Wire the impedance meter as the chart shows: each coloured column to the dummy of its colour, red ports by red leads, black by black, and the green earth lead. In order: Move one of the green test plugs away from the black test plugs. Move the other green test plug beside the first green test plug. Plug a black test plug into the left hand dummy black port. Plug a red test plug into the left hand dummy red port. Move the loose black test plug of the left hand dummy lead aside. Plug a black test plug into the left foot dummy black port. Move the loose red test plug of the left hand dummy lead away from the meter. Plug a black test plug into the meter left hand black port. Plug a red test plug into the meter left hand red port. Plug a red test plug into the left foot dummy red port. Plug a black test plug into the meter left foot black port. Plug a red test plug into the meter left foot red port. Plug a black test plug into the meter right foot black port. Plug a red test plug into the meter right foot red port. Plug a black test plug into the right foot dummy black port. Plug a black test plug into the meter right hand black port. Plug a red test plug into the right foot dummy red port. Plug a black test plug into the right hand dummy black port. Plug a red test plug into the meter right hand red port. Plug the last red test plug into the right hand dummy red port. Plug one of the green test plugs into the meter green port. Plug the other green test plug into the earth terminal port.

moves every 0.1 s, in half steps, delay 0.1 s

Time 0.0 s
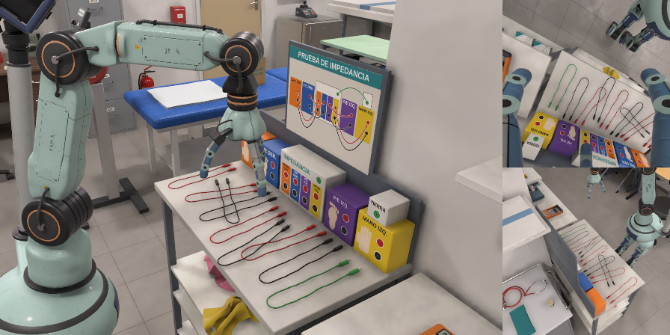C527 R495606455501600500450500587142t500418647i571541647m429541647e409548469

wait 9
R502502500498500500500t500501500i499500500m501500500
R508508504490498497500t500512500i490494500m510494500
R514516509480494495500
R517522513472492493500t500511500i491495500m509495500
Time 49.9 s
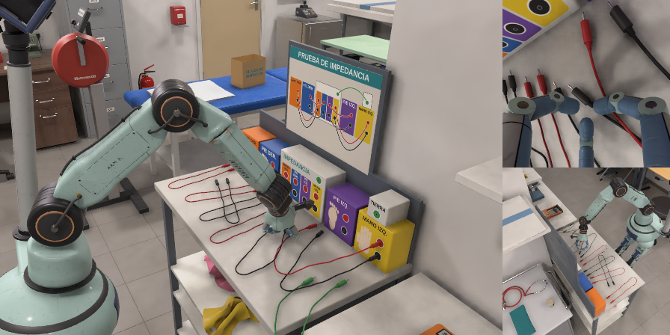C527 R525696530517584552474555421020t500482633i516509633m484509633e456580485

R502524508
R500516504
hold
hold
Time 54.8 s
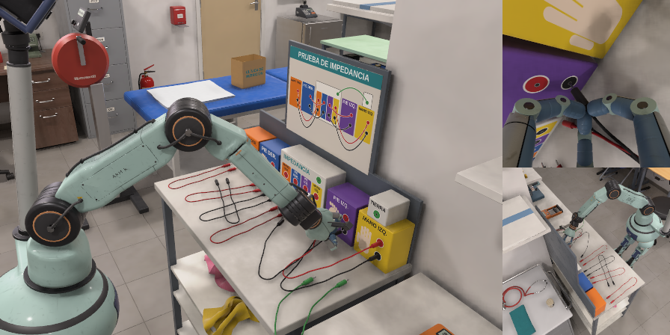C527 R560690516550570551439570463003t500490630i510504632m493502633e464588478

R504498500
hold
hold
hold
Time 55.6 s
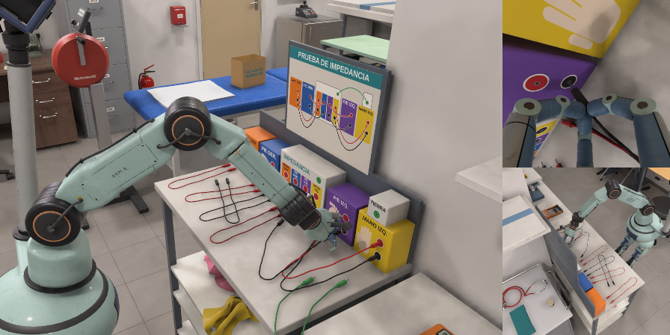C527 R558690515550570551439570463003t500490630i510504632m493502633e463586477

R490500494500498502500i494498497
hold
hold
R508498502500502498500m508498495
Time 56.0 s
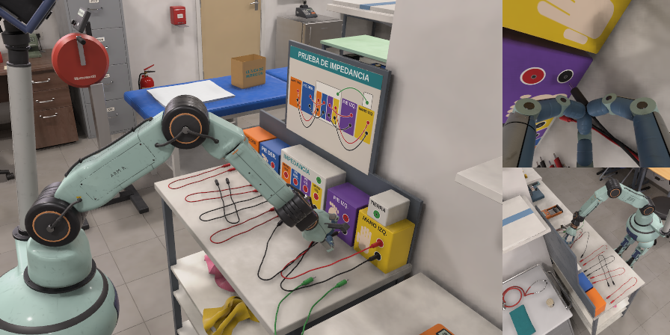C527 R556690514549571551439570463003t500490630i510504632m493501633e462585477

R516498505498502498500
R514502509
R509504510
R508504508i493498496
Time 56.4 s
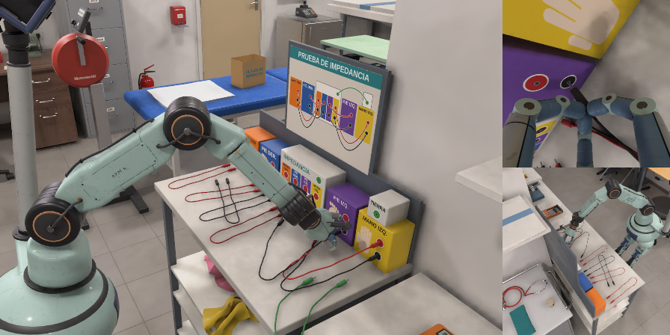C527 R559690516550571550439570463003t500490631i510504632m493501633e463587478

R508500504
R504498500
hold
hold
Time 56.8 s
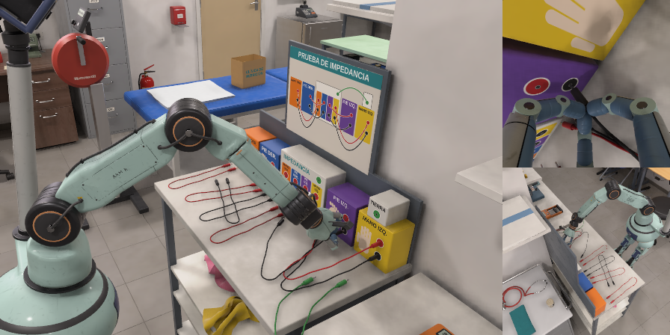C527 R560690516550571550439570463003t500490631i510504632m493501633e464588478

R506500504t500502499
R512500509
R517500511
R519500511
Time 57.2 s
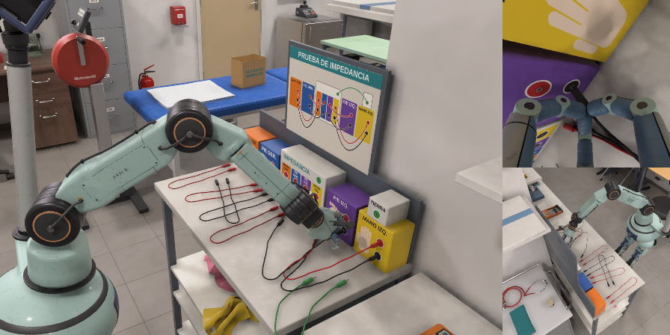C527 R562690517550571550439570463002t500491630i510505632m493503633e464589479

R517500511t500501500
R516500509
R508500504
R504502502
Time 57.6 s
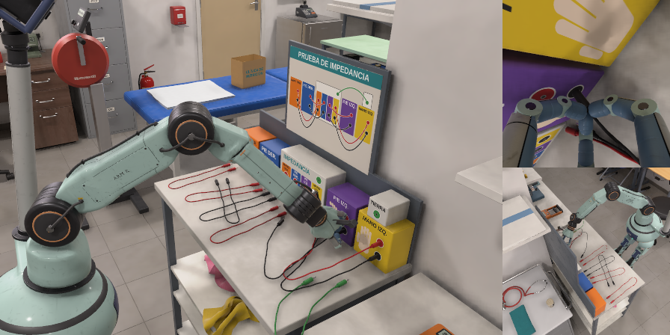C527 R563690518550571550439570463003t500492630i510506632m493504634e465590479

R498502500
R494502498
hold
hold
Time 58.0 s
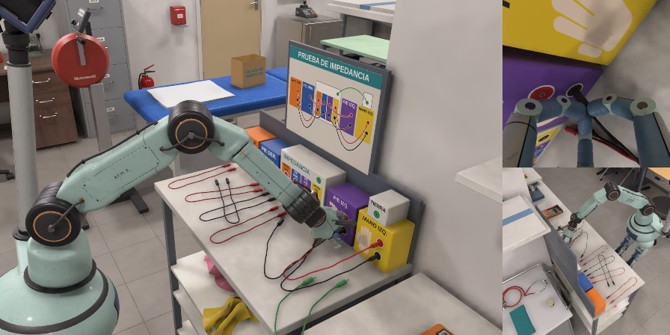C527 R562690518550571550439570463002t500491631i510504632m493502633e465589479

hold
Rt500501500i494498497m507498496
Rt500498501i498501498m501501497
Rt500495502i502503500m495505499
Rt500494502i504504500m493506499
Rt500494502i504504501m493506500
R500500500t500495502
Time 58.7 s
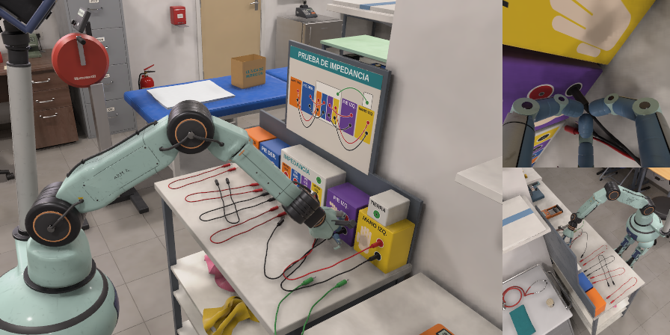C527 R562690517550571550439570463013t500485632i513507633m488507632e465589479

Rt500498500i501501500m498501500
hold
R492494494t500501500
R481484485
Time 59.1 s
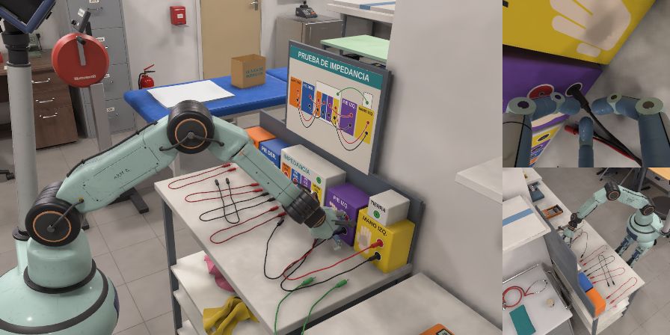C527 R562690517550571550439570463017t500483633i514508633m486508632e464588478

R469476476
R465472474
R473480479
R487492489
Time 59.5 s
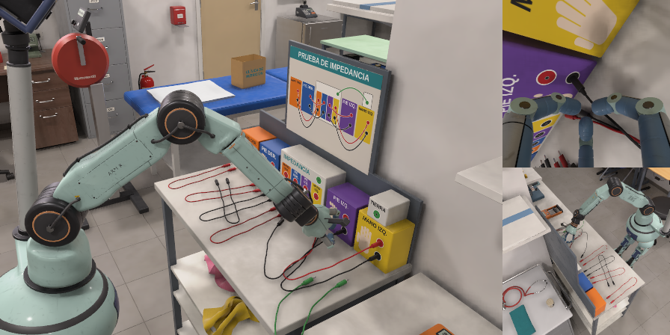C527 R555684512551570550439570463016t500484633i514508633m486508632e459581476

hold
hold
R494498536500478494500
R486498569503458488500
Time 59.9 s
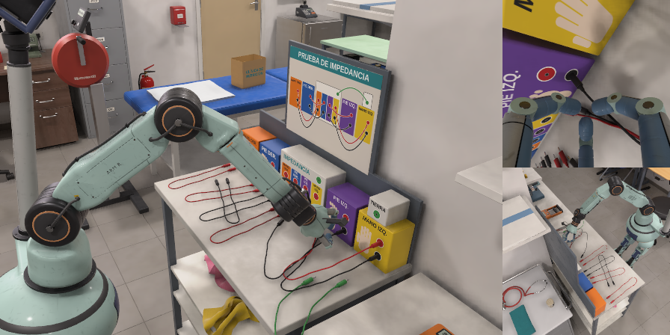C527 R554684515548570553443571459016t500484633i514508633m486508632e460581476

R482506585505450484500
R479514591507448482500
R478524587509450480500
R480526573509456482500
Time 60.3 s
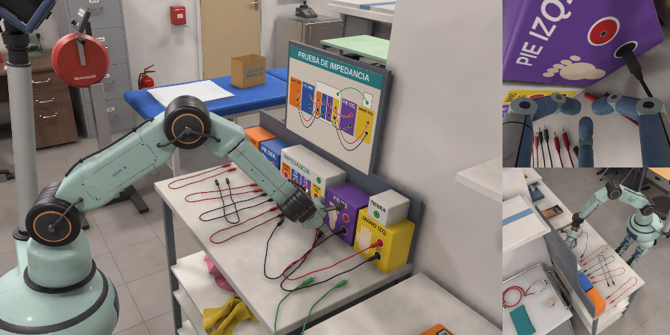C527 R549687534533562571470579446016t500484633i514508633m486508632e464589480

R488518545506472490500
R497506516
hold
hold
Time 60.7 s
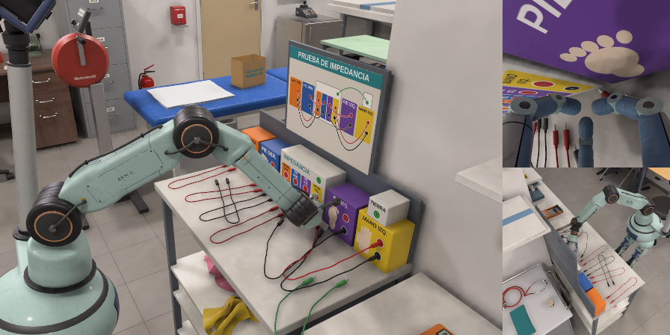C527 R547689540527558577481581445016t500484633i514508633m486508632e467593482

R510514501
R520526503
R522532503
R516530501
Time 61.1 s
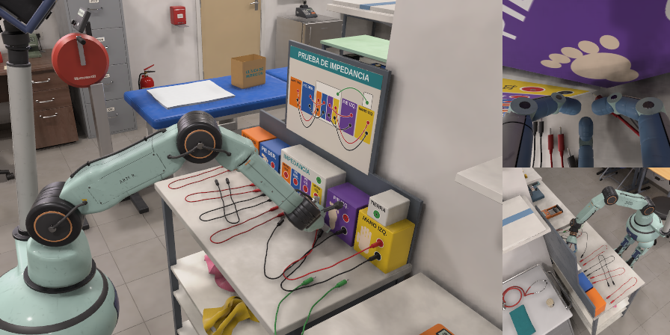C527 R551693540527558577481581445016t500484633i514508633m486508632e469599482

R508526500
R504522500
hold
R502510502m501503501
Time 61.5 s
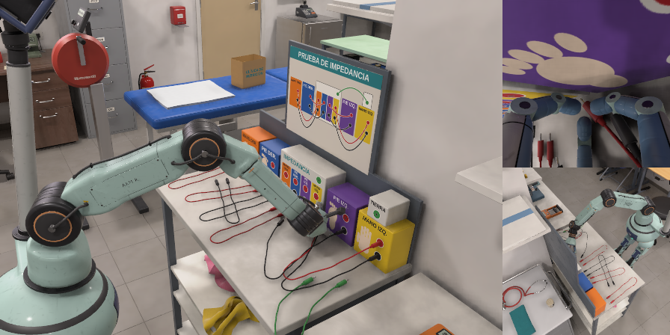C527 R552696540527558577481581445014t500484633i514505632m485505631e471602482

hold
Ri500504502m501504502
Rm501505502
Ri501505502m501506502
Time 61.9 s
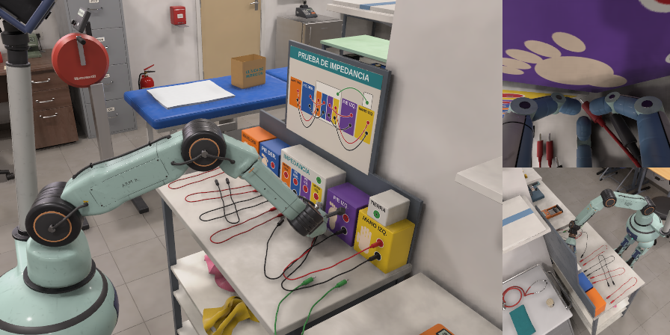C527 R552696540527558577480581445014t500484633i513506632m485505632e471602482

Rt500504499i497502501m504503501
R502508502t500505500i496500501m505501501
R502506502t500505500
R502504502t500505500i495499500m505500500
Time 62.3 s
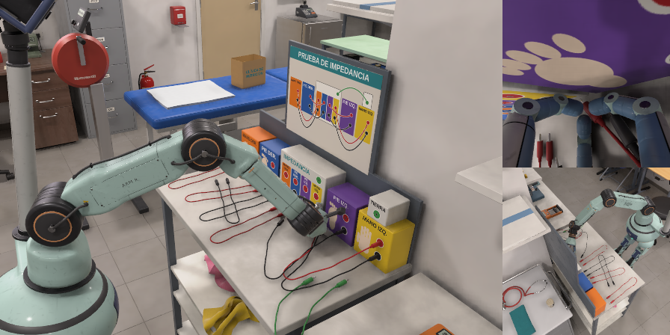C527 R552697540527558577480581445009t500489633i512505633m488504633e471602482

Rt500505500i499502500m501503500
Rt500505500
Rt500501500i497501499m503502499
Rt500501498i494499497m506500497
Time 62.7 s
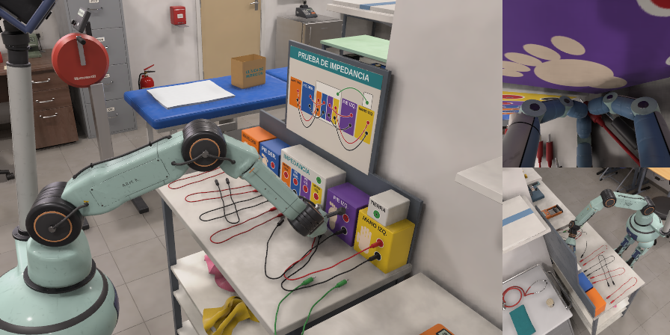C527 R552697540527558577481581445005t500494633i512505633m488504633e471602482

Ri493498496m507499496
Rt500501498
R500502502i493499496
hold
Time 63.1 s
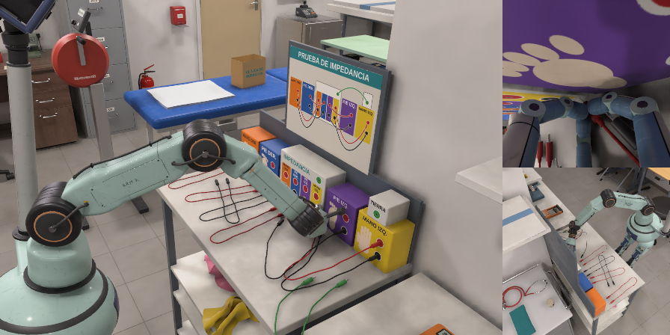C527 R552697540527558577481581445002t500494631i511503632m490502631e471602482

Rt500499501i496501499m504502500
R498496500i497501499
R498492500
R496486500
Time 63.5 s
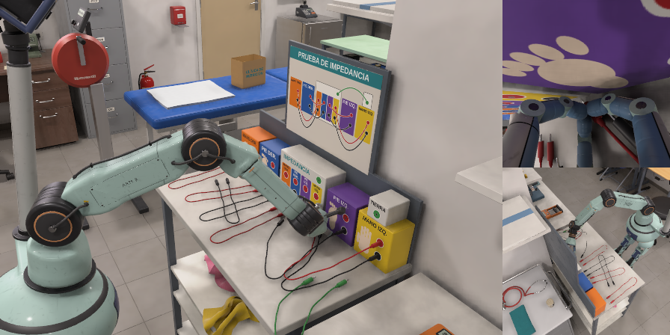C527 R552696540527558577480581445001t500493631i509504632m491504632e470601482

R490482499t500501500i497499499
R482482501t500503501i496498501m503498501
R472486503
R464490502i495498500m504498501
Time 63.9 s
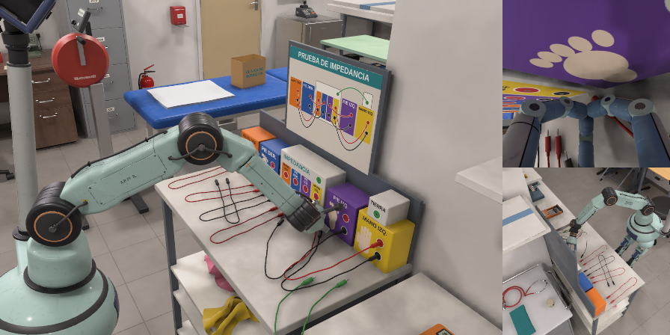C527 R548692540527558577481581445000t500494633i508504634m492504634e468596482

R462494502t500502499i497498498m503499498
R476498503t500504497i495497496m505498496
R492500502500498500500i495497496m505497496
hold
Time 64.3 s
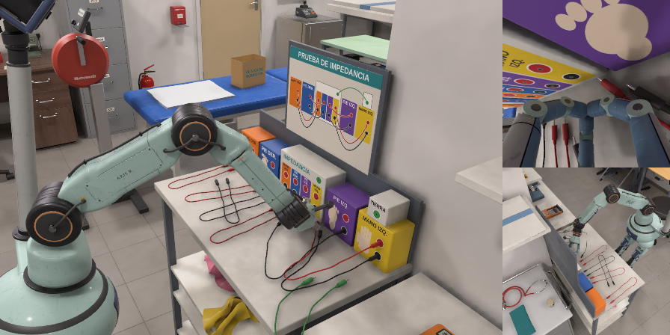C527 R543691541527558577481581445000t500494633i507504634m493505634e466592483

hold
R512500499i496498497
R524502499t500500498i498499497m502499497
R530504500t500494499i503502498m497501498
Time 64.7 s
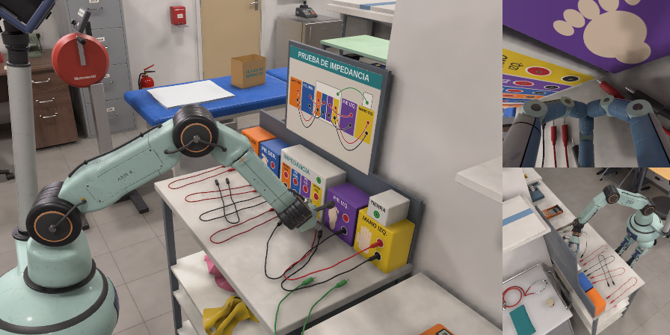C527 R545692541527558577481581445000t500494633i507504634m493504634e467594482

R530506500t500490500i507504499m494503499
R526508499
R520512499500502500500t500495500
R514516499i502501500
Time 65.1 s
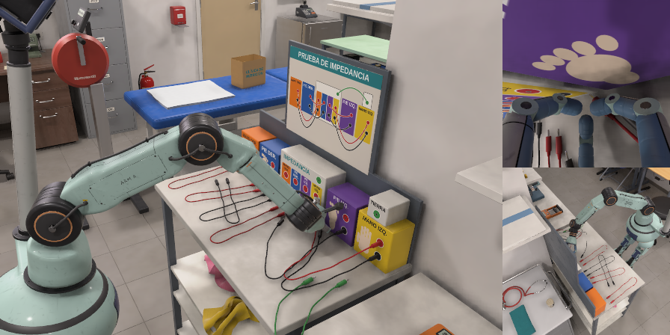C527 R551693541527558577481581445014t500484633i513508633m487507633e469599482

R508516500
R504518500
R502514500
R500510500m500501500
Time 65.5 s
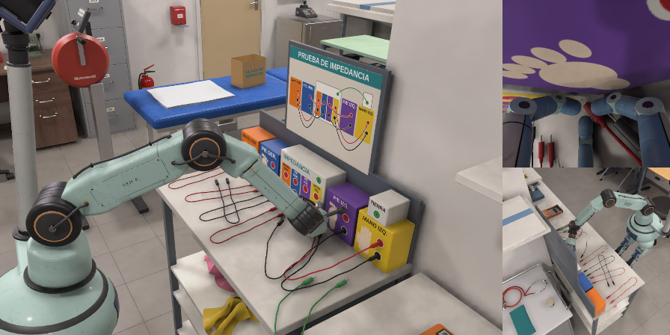C527 R552696541527558577481581445014t500484632i513507632m487506632e471602482

hold
R502508502i500502501m500504501
Ri500503501
Rm500505501
R498506502
R494504504i500504502m500506502
R486504505m500506502
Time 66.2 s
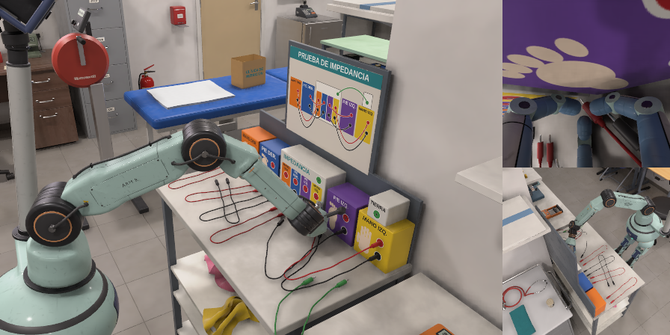C527 R552696541527558577480581445014t500484632i514506632m487506632e471601482

R480504505
R474506507m498505502
R472506507i499503500
R470506506m497505503
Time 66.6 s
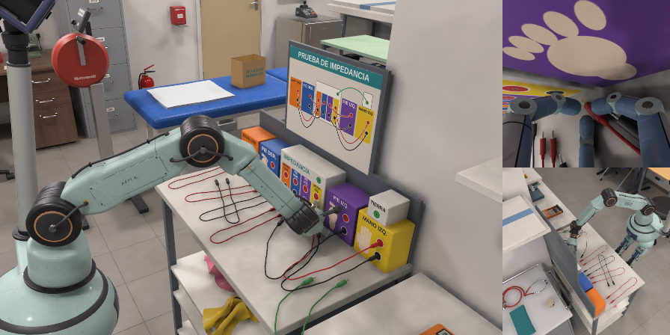C527 R548696542527558577481581445014t500484632i514508633m489507632e469598483

R470506508
R472508509
R472508507m497505503
R476508507m496505503
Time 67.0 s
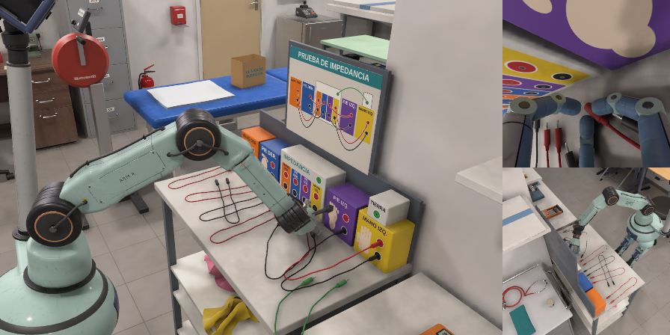C527 R542696543527558577481581445014t500484632i514508633m488507632e467595484

R480508505i499502500
R488508503
Rm496505502
Rm495506502
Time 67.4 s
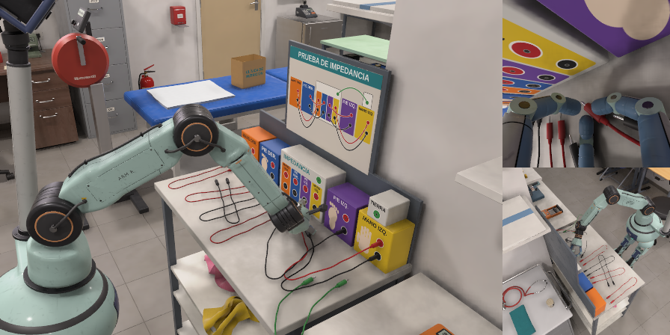C527 R539696543527558577481581445014t500484632i514508633m488507633e466593485

Ri499502499
hold
hold
Ri499502500
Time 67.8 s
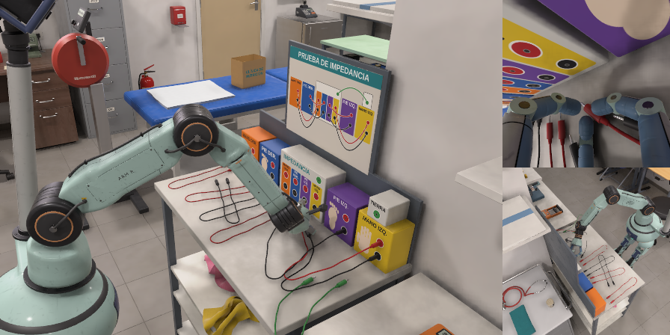C527 R539696543527558577481581445015t500484632i513508632m487507632e466593485

R498506504496500502500t500497500i502504500m492508503
R498506504484500507500i503505501m491508503
R498506504473500511500t500497500m491509503
R498508504469502512500i503504501
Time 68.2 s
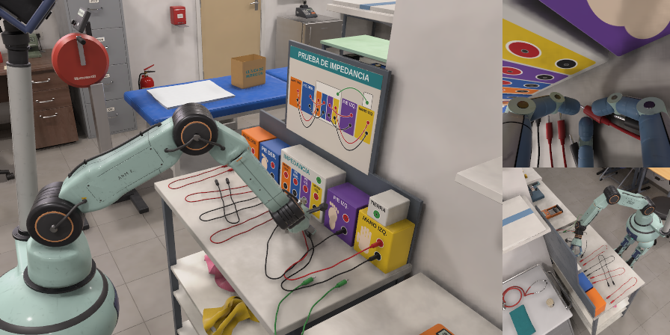C527 R539696544525565572478576439021t500482632i515510632m483509633e464592486

R500510504471504511500
R502510504474504509500i502503501
R502510502476502507500m498505501
R502508502478502507500i502502501m499505501
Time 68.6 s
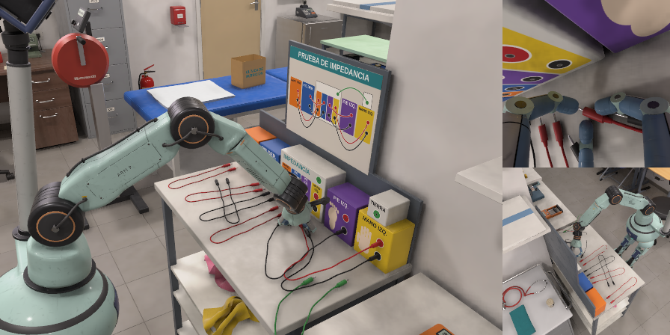C527 R539698544520580556471560425025t500481632i517511632m480511633e463591490

R504508500484504505500i501501501m500504502
R502506500492502502500m501504502
Ri501500501
Rm502504502
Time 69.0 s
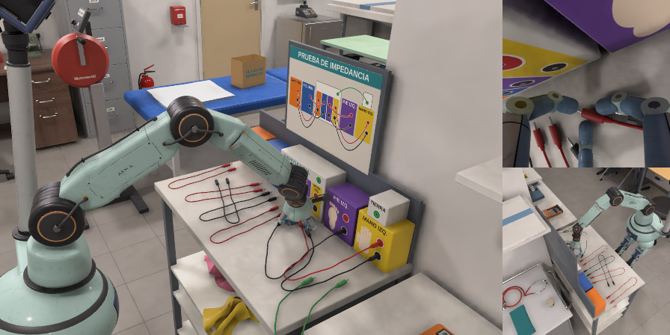C527 R539698544518586548468551420026t500481632i517511633m480511633e462591492

R502506500i500499501m503504502
R500506500t500504500i497497500m505499500
R498506500i496497500m505498500
R496506502t500504500i495497500m505497500
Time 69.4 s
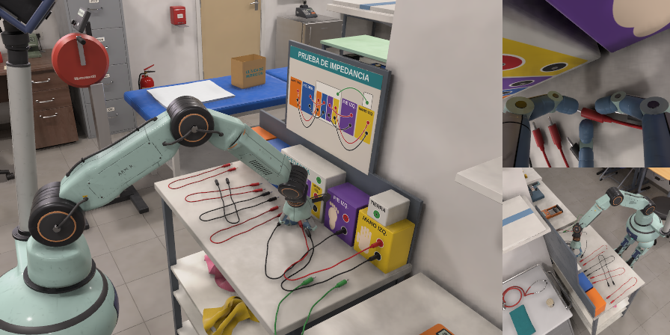C527 R539698543518586548468551420021t500483632i516509633m484509633e462591492

Rt500504500i496498500m504498500
Rt500504500i495498500m500501500
R500502500t500504500i500501500m499501500
R500502500t500500499i499500499m501500499
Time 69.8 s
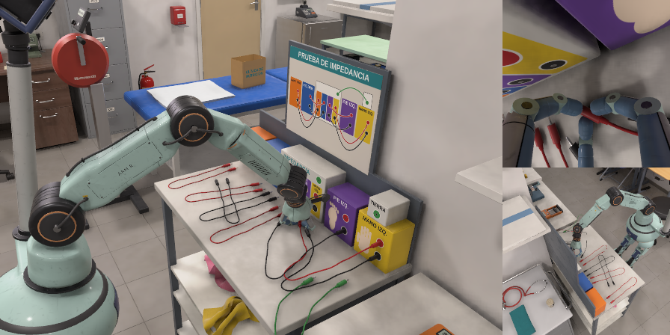C527 R539699544518586548468551420012t500487633i512507633m487507632e462591492

Rt500501498i496498497m505498498
Rt500502497i494497496m507497497
hold
hold
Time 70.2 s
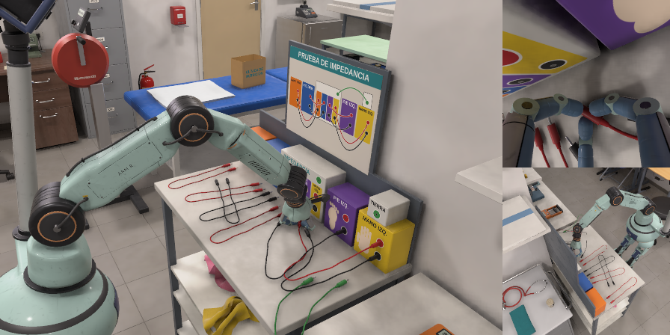C527 R539699543518586548468551420010t500487632i511506632m487506632e462591492

Ri495498498
R500498500
R500492500
R500482500
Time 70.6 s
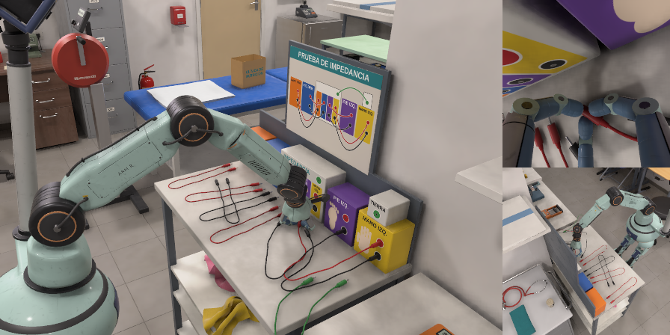C527 R539698543518586548469551420010t500487632i511506632m487507632e462590492

R500468500
R500466500
hold
R500496500
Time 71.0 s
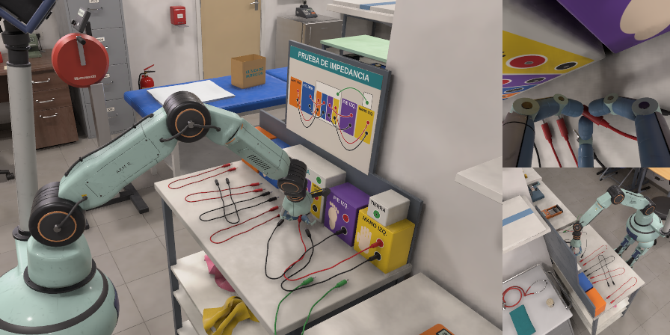C527 R539692543518586548469551420010t500487632i511506632m487507632e460587491

hold
Rm506497496
R490498497500496500500
R470494490498486500500
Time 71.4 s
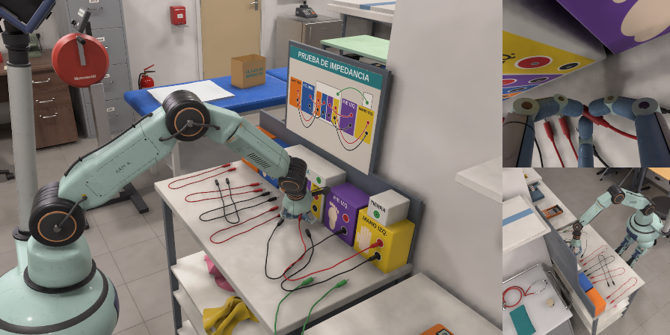C527 R538692543518586548470551420010t500487632i511506632m487506632e460587491

R451490484498476502500
R437490477498468502500
R427492470498462502500
R420494462500458500500
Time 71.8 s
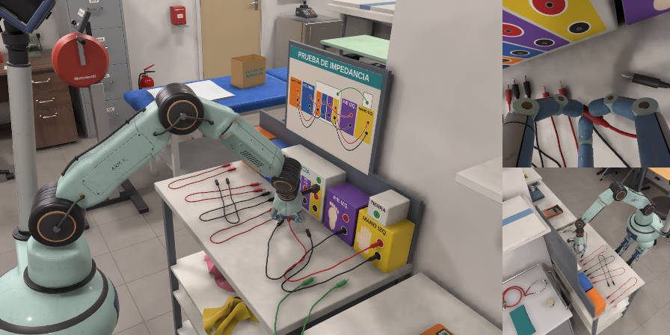C527 R525690539507587550488550414010t500487632i511506632m487506632e456580488

R416498454500454500500
R418504450498450502500
R423510448498448502500t500502499m506496495
R431514446500450502500
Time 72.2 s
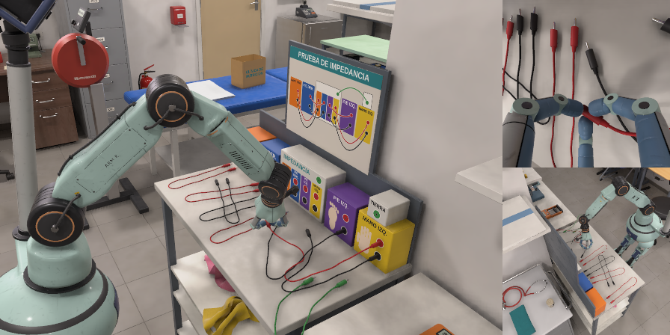C527 R507691528490587549519550416010t500487632i511505632m487506632e452575484

R442518449500456502500
R452522454498462502500
R462526462498470502500
R473526473500478502500
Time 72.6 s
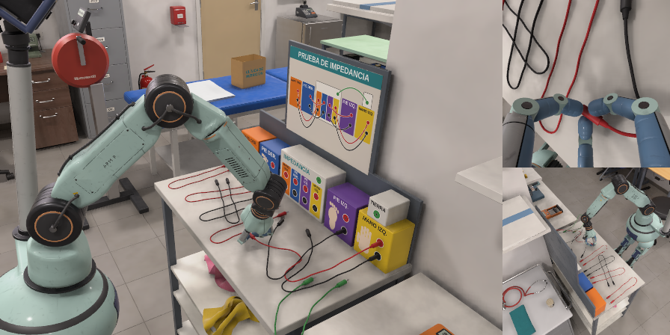C527 R496695518476586544541550424010t500487632i511505632m487506632e453575481

R483522483500486502500
R492512492
hold
hold
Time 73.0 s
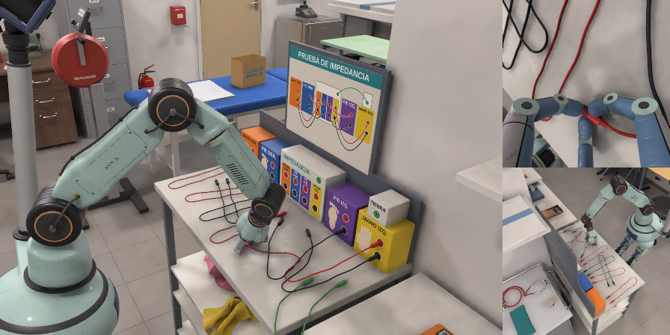C527 R493698516473586543546551427010t500487632i511505632m487506632e455577481

hold
Rt500501500i498500499m503498498
Rt500501500i499500500m501500500
Rt500498500i502501500m498501500
Rt500496500i504502500m496502500
hold
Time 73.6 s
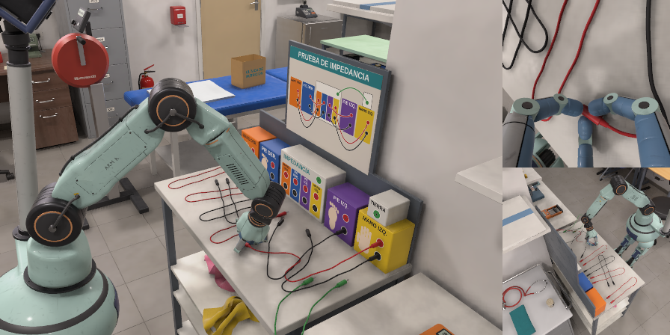C527 R493698516473586543546551427012t500486632i512505632m486506632e455577481

Rt500497500i503502500m498501500
hold
hold
R500494500i501501500m500501500
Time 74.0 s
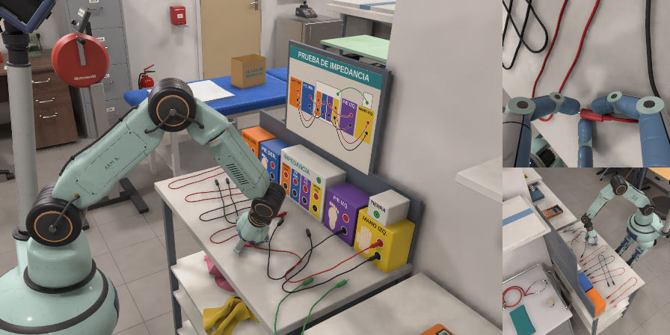C527 R493698516473586543546551427019t500483632i515507632m484508632e455577481

R502484496t500499500i500501500
R508476490498498500500i500501500
R513472481
R517474471i500501500
